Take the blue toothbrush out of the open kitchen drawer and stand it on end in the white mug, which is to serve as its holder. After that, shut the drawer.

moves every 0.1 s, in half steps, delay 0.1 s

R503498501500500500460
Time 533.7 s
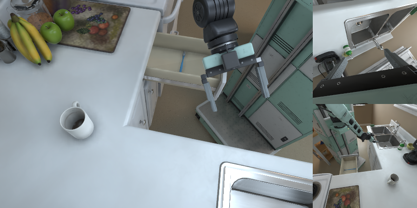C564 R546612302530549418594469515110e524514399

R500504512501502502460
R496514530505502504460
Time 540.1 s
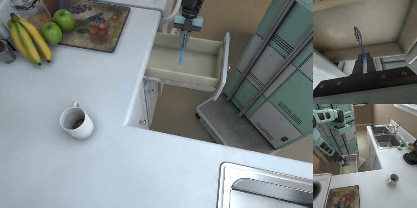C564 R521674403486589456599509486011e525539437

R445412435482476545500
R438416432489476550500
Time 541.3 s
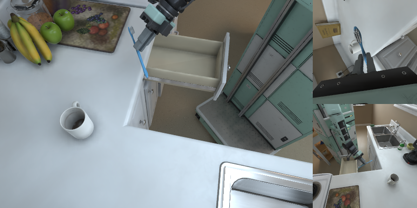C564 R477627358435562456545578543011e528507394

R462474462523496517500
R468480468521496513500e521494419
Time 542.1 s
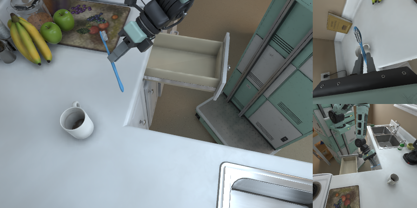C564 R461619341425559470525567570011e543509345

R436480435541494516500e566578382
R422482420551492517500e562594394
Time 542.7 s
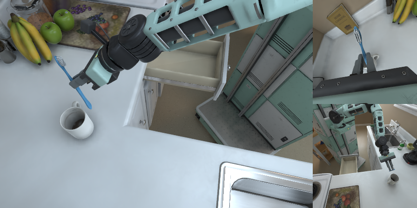C564 R438615317419558494511526596011e559534317

R444496449536494503500
R459492464528496500500
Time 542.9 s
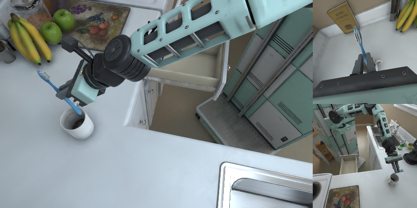C564 R431615310418557501509512599011e554537319

R472494475519498501500
R484496488510500501500
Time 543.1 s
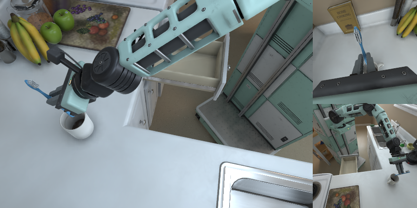C564 R427614306418557505508502600011e548537324

R495498496
hold
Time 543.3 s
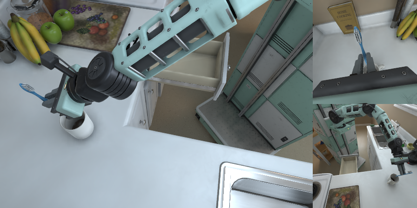C564 R426614305418557507508499600011e545539326

hold
hold
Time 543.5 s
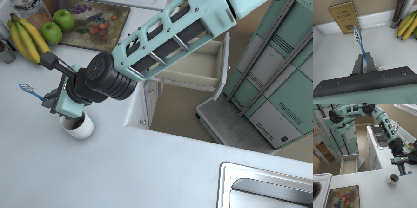C564 R426614305418557507508499600011e545539326

hold
R504498502
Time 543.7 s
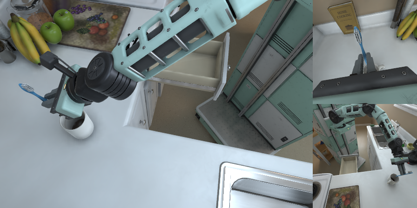C564 R426614305418557507508499600011e545539326

R504496502
hold
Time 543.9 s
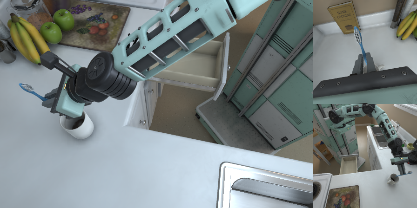C564 R426614306418557507508499600011e545539326

hold
hold
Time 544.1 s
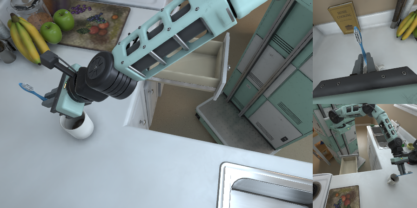C564 R426614306418557507508499600011e545539326

R504516502
R504536502
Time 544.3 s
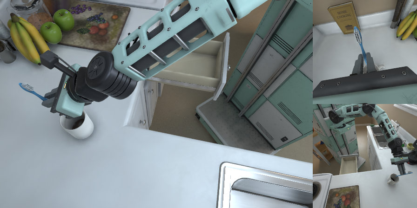C564 R426614306418557507508500600011e545539326

R503558501
R503568501
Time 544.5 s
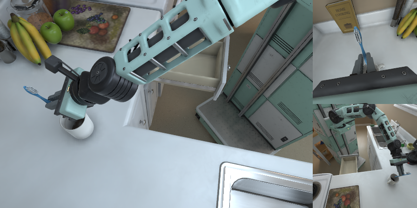C564 R426620306418557507508499600011e545541325

R503572501
R504568500
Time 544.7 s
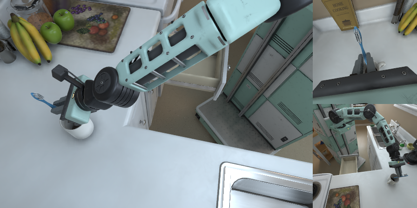C564 R426628306418557507508499600011e544548324

R505558502
R504546502
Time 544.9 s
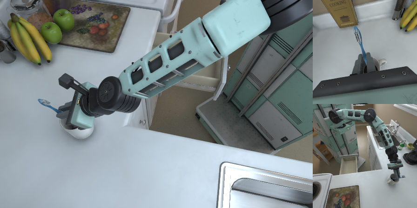C564 R426635306418557507508499600011e543554324

R503532501e501534497
R501520502e498524501
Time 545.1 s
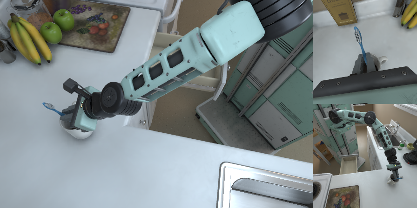C564 R427640306418557507508499600011e543559323

R503508501e500512500
Re502506499
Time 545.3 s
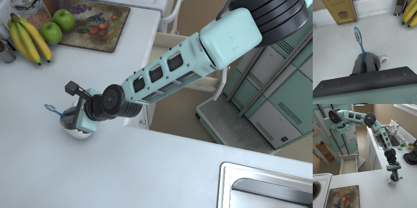C564 R426642306418557507508500600011e543561323

R503500501500500500500
hold
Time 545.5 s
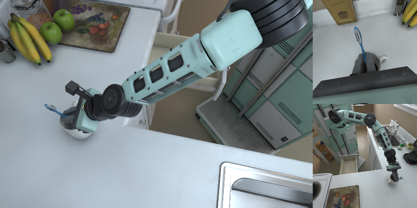C564 R426642306418556507508500600011e544562323

R503500501499500498515
R504500500
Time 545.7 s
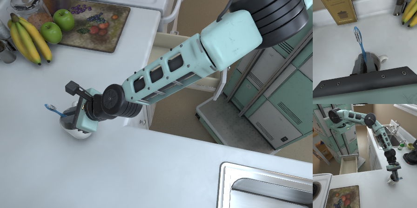C564 R426642306418556507508500600011e544562323

R507498501
hold
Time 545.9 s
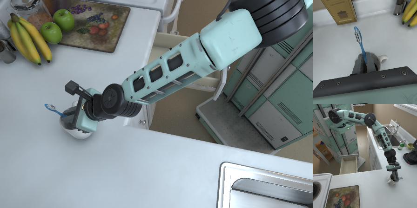C564 R427642306418557507508500600011e544562323

hold
R503498501
